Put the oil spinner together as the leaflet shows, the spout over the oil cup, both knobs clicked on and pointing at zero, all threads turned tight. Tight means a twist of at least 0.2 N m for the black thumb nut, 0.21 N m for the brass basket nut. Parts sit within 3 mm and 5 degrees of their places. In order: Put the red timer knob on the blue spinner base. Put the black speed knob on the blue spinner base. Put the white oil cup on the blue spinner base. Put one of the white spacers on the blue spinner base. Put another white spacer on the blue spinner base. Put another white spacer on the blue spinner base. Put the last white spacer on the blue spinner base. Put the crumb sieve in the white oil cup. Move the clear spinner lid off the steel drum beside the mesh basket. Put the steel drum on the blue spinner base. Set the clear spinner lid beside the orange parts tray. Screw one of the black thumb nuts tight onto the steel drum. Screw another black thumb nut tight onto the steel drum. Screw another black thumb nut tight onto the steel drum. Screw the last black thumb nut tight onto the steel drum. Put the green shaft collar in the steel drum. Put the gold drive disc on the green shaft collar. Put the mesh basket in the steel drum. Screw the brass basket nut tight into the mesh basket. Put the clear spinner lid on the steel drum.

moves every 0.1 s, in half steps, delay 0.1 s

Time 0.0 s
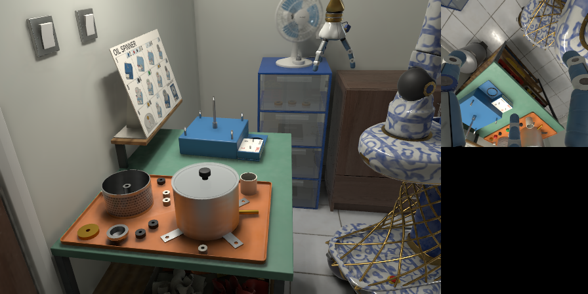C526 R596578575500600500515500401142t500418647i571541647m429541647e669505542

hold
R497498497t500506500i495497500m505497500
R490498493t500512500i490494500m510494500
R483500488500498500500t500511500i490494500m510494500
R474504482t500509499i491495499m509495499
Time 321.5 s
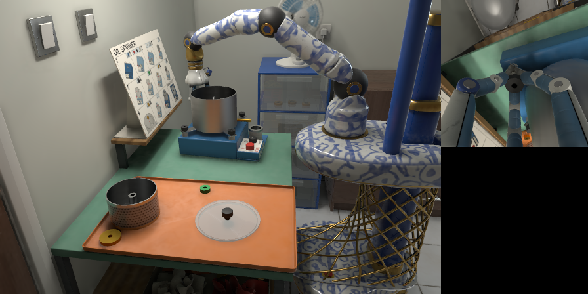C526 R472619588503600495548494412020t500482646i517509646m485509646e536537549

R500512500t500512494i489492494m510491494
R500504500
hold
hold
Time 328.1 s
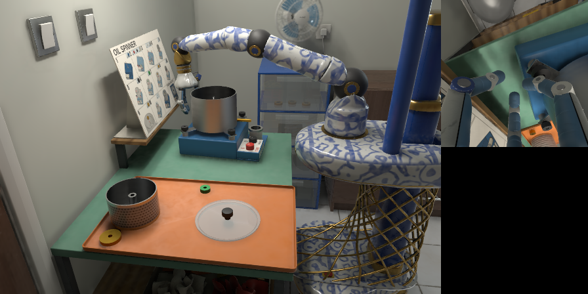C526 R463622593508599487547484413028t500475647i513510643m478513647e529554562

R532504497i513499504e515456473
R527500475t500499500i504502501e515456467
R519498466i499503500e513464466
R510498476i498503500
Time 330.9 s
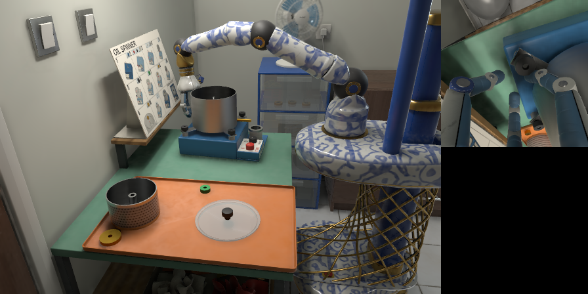C526 R463623584508599487547485413034t500475647i520514646m478513647e530549555

R485502535i502499500
R497502543
R511502545i506494501
R524504539i511493503e506490506
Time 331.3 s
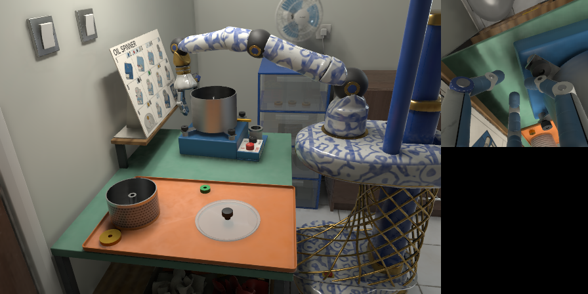C526 R462623591508599487547484413030t500475647i511515643m478513647e528555561

R531504520i515496504
R533504496i515501504
R528498477i504502501
R518498464i499502500
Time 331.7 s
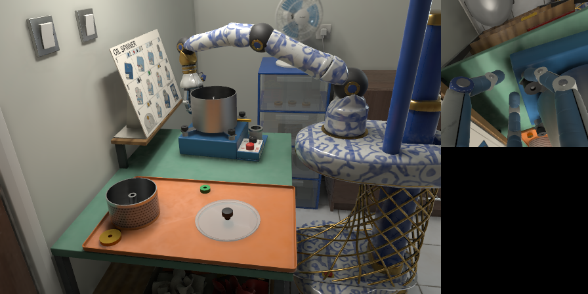C526 R468623592508599486547484413037t500475647i526511647m478513647e531548558

R502500459
R490500459i495502499
R476500469i493501499
R466500481i486503498
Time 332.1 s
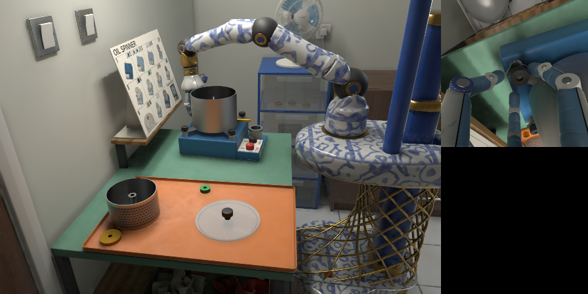C526 R467623585508599487547485413044t500475647i538510649m478513647e531546554

R465500497i479503496
R467500513i472502495
R475500528i465497492
R484500537i461489490
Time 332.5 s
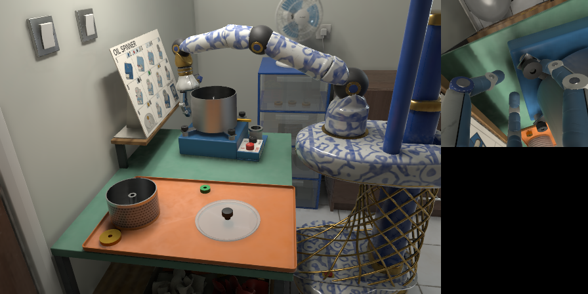C526 R462624587509599487548484413047t500474647i532529649m478513647e528553558

R503500543i470482489
R522500538499500502500i486488493
R529500515i504495502
R531498495i515500506
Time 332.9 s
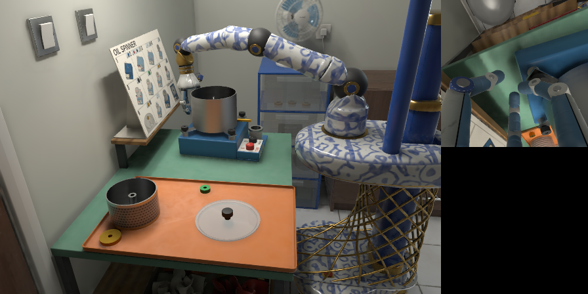C526 R465624594507599486547484413024t500475646i503510639m478513647e530552561

R526500477i518505508
R518500462i519509508e509468463
R504500453i516512507e501482465
R490502451i512517506
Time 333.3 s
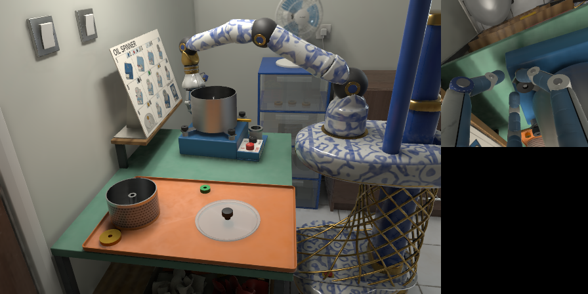C526 R469623588507599487547485413037t500475646i529504647m478513647e532545555

R475502465i502515502
R468498482i495508500
R471490493i486504498
R479480500499498502500i478501497
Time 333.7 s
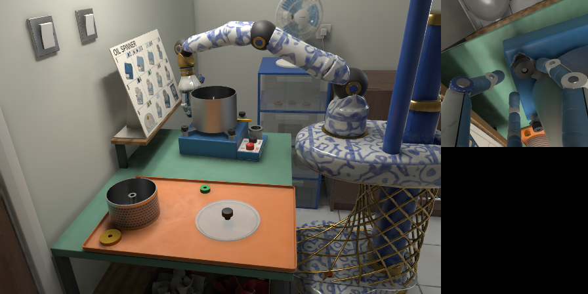C526 R464623584508599487548485414046t500474647i538520650m478513647e530548554

R507480511500488500500i483496497
R533484516500478500500i493494498
R543492518501470503500
R540502519501468503500
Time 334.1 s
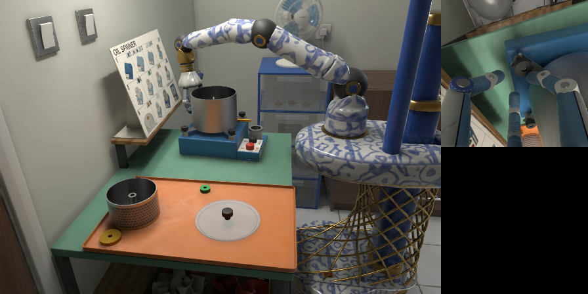C526 R469620587509599488560486421035t500474647i521515646m478513647e533544554

R526514512502464501500i501497500
R510518503503464499500
R501514498501476498500i500499500
hold
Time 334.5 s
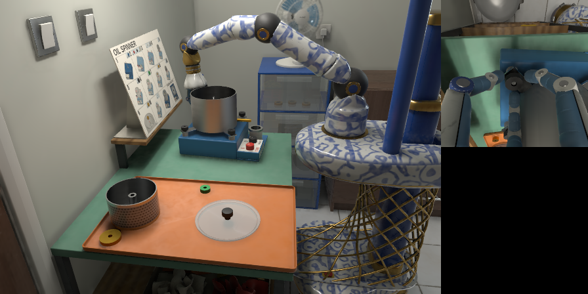C526 R472623588511599491576486437035t500475647i522513646m478513647e534542554

hold
hold
R500502500t500499500i501501500m499501500
R500504500t500503500i498499500m503498500
Rt500505500i496498500m505497500
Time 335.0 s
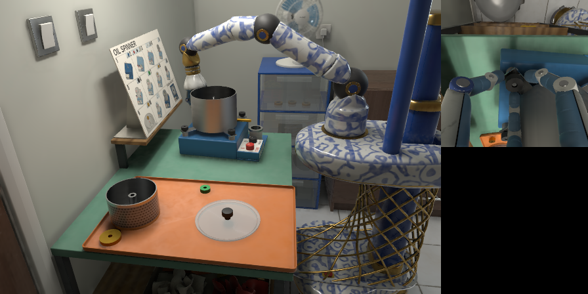C526 R472623588511599491576486437035t500475647i522513646m478513647e534542555

hold
Rt500505500i496498500m505497500
Rt500499500i496498500m505497500
Rm505497500
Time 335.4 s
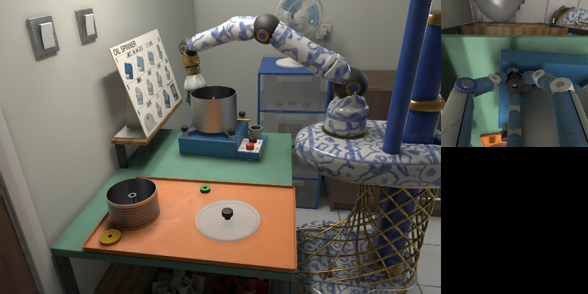C526 R472623588511599491576486437024t500479647i518510647m484509647e534542555

R502500501t500502499i499500500m502499499
Rt500515494i484491491m517491490
Rt500527486i471483479m530483477
Rm530483477
R502500501500502500500t500524486i471483478m531483476
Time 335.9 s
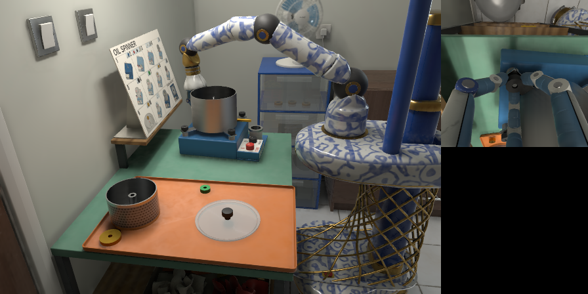C526 R472623588511599491576486437019t500482646i515510646m485507646e534542554

R502498501500522500500t500527484i468481474m534482472
R502498501500542500500t500530482i465479470m537481468
R502498501500554500500t500531480i463478467m538480465
R504498501500556500500m537480466
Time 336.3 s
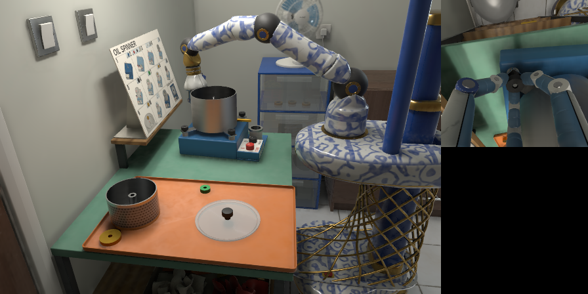C526 R472623588508599489559487420018t500482645i516509646m487508646e534541554

R504498501498556499500
R504498501498556499500
R506498502499556497500
R506498500501552498500i461481468
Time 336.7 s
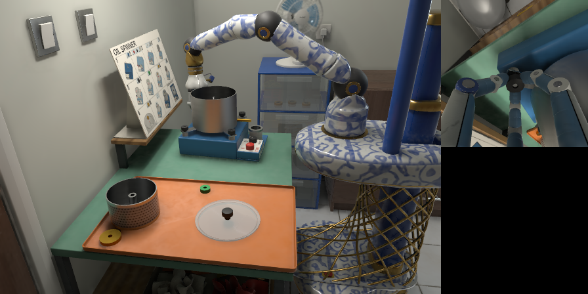C526 R471624588503599487523486404018t500482645i517507646m488509646e535540553

R506498500500534500500
Ri460483468m534477467
hold
hold
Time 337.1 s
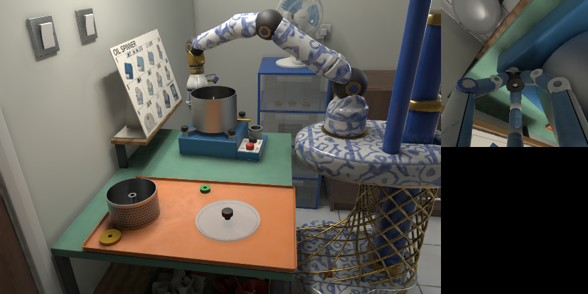C526 R471624588501599487509487401018t500482645i517508646m488509646e536539553

R504498499499496497500t500516492i477490487m520487486
R504498499499492497500t500501500i500499500m501500500
R504498499500494500500t500499500i501500500m500501500
R504498499500496500500t500499500i501500500m499501500
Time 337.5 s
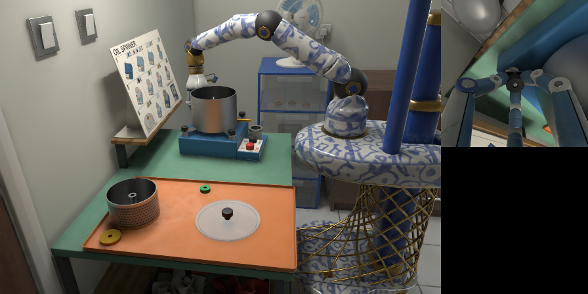C526 R471623588502599487514487402022t500480646i519508646m486510647e535539553

R504500499500488500500t500499499i501500500m500501499
R502500501498474499500t500499499i502501500m500501499e496508501
R500500500498446499500t500494500i504503500m493504499
R499500497500422500500t500493500i503504500m492504499
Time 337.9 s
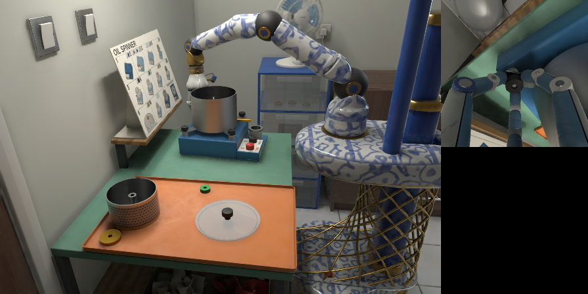C526 R472623588505599487534486407028t500477645i521509646m483512646e535541554

R498498499500414500500t500496501m493503500
R499498497500422500500t500502501i497500501m501498501
R500500500500452500500t500503501m502497501
Rt500504500i496498500m503497500
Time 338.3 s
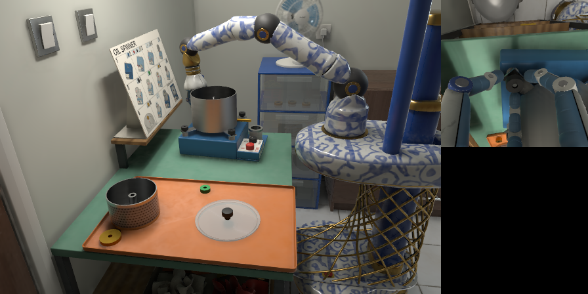C526 R472623588511599491576486437032t500475647i521511647m479513647e534542556

R500500500t500505500i494497500m505497500
Rt500505500
Rt500505500i495497500m505498500
Rt500500499i499500499m505497500
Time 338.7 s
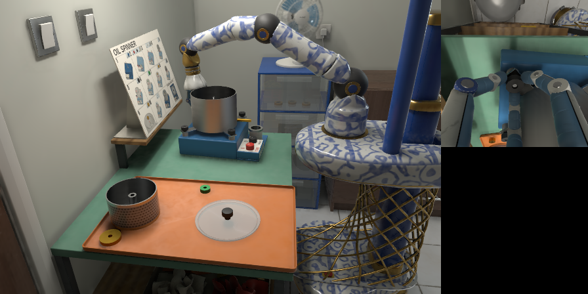C526 R472623588511599491576486437024t500479647i517510648m483510647e534542556

Rt500499500m505497500
Rt500509496i488493494m509495495
Rt500521490i473485483m522487484
R500500500500502500500t500526486i467481476m529483477
R500500500500512500500i468482477
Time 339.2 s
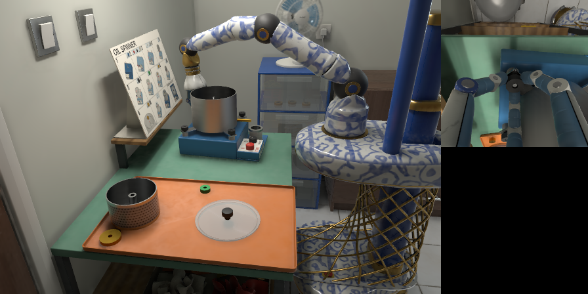C526 R472623588511599491576486437020t500481646i516509647m486508646e534542555

R502498501500524500500t500527485i464481473m531482475
R502498501500522500500t500529482i461479468m533480471
R502498501500514500500t500532479i458479463m536478466
R502498501500510500500
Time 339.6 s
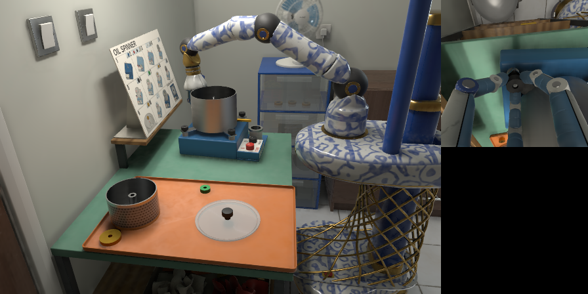C526 R472623588510599490568486428019t500482646i517507647m487509646e534542555

R502498501500510500500
R501498498500510500500t500529482i460482467m533477470
R501498498500508500500t500524487i465486476m528480478
R501498498498508499500t500523488i466488477m526481479
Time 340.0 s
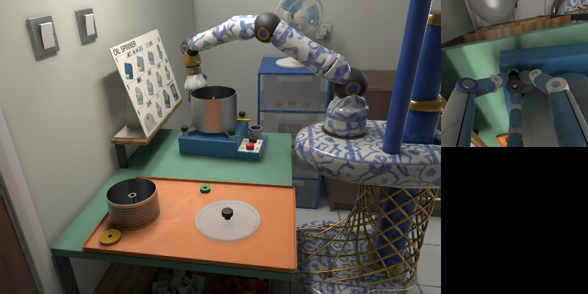C526 R472624588509599490562487423018t500482645i517506646m487510646e534541555

R500498500498508499500t500526485i462486473m529479475
R500498500500510500500t500529482i459484468m532477470
R501498498500510500500t500531480i457483463m535475466
R501498498500508500500m534474466
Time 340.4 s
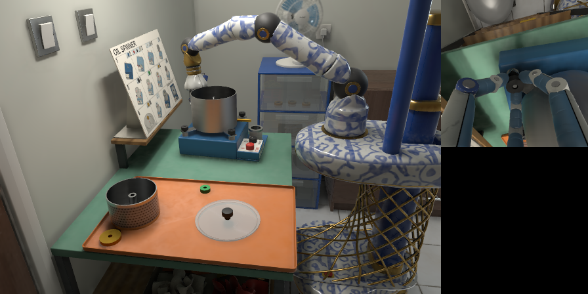C526 R472623588508599489558486419018t500482645i517506646m487511646e534541555

R501498498500508500500i456485463
R501498498499510502500m534473466
R501498498497510501500
R501498498498508499500
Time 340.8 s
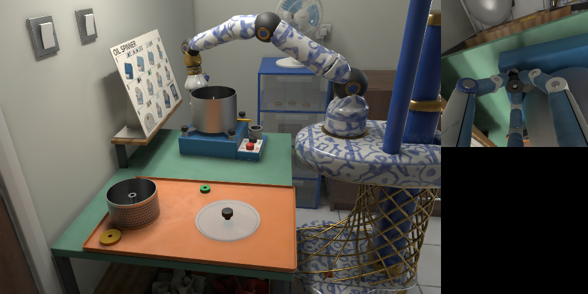C526 R472624589507599489553487416018t500483645i517505646m488511646e535541555

R501498498500508500500i455487464m533472466
R501498498500510500500
R501498498500510500500
R501498498500510500500i455489464m533471465
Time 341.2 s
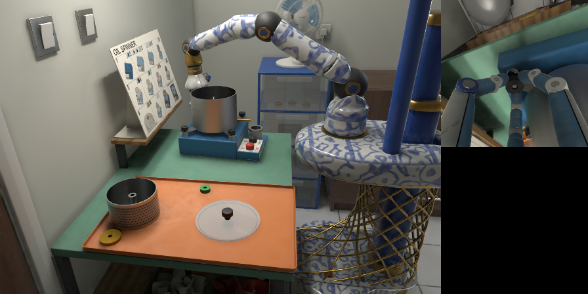C526 R472624589507599488548486413018t500483645i516505646m488511646e535541555

R501498498500510500500m532470466
R499498497498510499500
R499498497498510499500
R499498497500510500500i454490464
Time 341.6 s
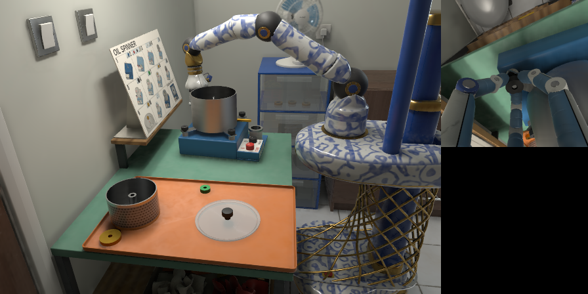C526 R472624589506599488543486411018t500483645i516505646m488511646e535541555

R501498498500510500500
R501498498499510502500t501530481i454491464m531469466
R501498498499510502500
R499498497500508500500
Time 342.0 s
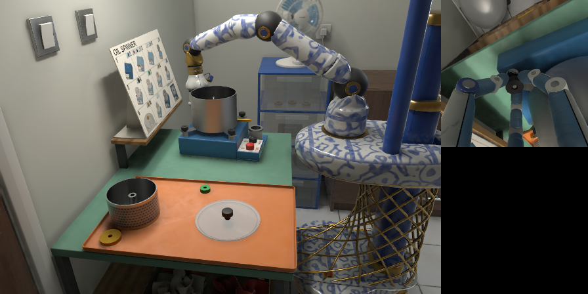C526 R472623589505599488537487408018t500483645i516505646m487511646e535540555

Rt501530481i454492464m531468466
R499498497
Rt501530482i454493464
hold
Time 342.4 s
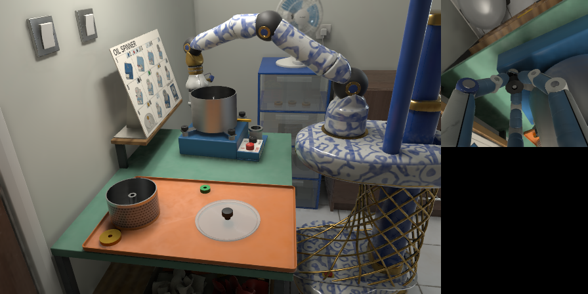C526 R472623589505599488536487408018t500483645i516505646m487511646e535540555

R499498497498506499500
R499498497498510499500t501529481i453494464m531467465
R499498497500510500500
R499498497500510500500
R499498497500510500500
